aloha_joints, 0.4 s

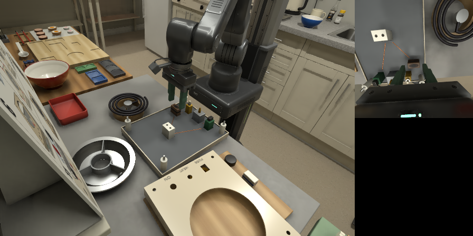R joints -22 24 102 0 54 23, 447 89 931, 0 0 -100, -2 -100 0, 46. Torso joints 415. Base. Camera 841 507 1345, -53 -55 -65, -76 65 8
[-0.391, 0.423, 1.782, -0.002, 0.939, 0.409, 0.42, 0.415, 0.000, 0.000, 0.000]

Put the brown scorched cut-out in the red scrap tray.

[-0.392, 0.471, 1.813, -0.004, 0.854, 0.421, 0.42, 0.415, 0.000, 0.000, 0.000]
